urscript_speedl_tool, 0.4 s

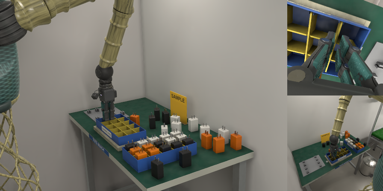R -208 592 1609, 0 100 0, -48 0 88, 13. Base. Camera 674, -2 29 96, 100 5 0

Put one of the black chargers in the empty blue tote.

speedl(in_tool([-0.160, -0.005, -0.083, 0.00, 0.01, -0.62]), a=5)
rq_move(137)
set_base([0.000, 0.000, 0.000])
